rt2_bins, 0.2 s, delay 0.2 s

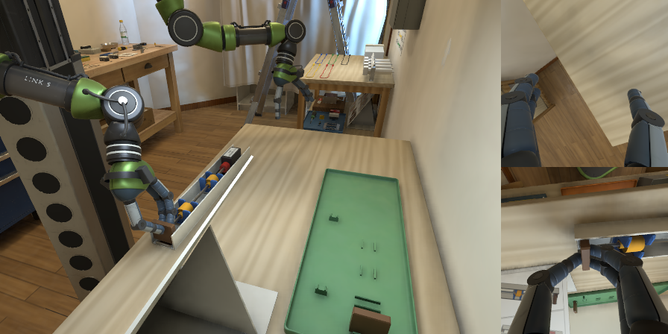R 190 -297 53, 34 -7 -94, 38 92 7, 5, tips 0 -10 144, 12 13 146, -12 12 146. L 562 232 104, 29 -9 -95, -84 -49 -21, 126, tips 0 75 145, 12 -74 147, -12 -74 147. Base. Camera 346 -776 454, 5 86 -50, 100 -7 -2

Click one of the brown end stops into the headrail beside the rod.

0 128 128 124 128 128 128 255 128 128 128 128 128 128 128 128 128 128 128 128 128 128 128 0 128 128 128 128 128 128 128 128 128 128 128 128
